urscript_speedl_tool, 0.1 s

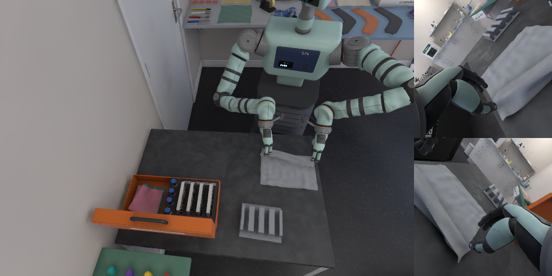R 204 945 611, 0 100 -7, -6 -7 -100, 33, tips 13 16 105, 18 61 105, 4 62 105. L 403 944 568, -1 100 -7, 20 7 98, 32, tips 13 -17 105, 18 -62 105, 3 -62 105. Base. Camera 1010, -6 80 59, 100 8 0

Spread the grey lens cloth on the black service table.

speedl(in_tool([-0.007, 0.158, 0.005, 0.10, 0.00, 0.02]), a=5) # right
rq_move(152) # right
set_thumb([0.000, 0.000, 0.000]) # right
set_index([0.000, 0.000, 0.000]) # right
set_middle([0.000, 0.000, 0.000]) # right
speedl(in_tool([-0.013, -0.138, 0.003, -0.08, 0.01, 0.01]), a=5) # left
rq_move(153) # left
set_thumb([0.000, 0.000, 0.000]) # left
set_index([0.000, 0.000, 0.000]) # left
set_middle([0.000, 0.000, 0.000]) # left
set_base([0.000, 0.000, 0.00])
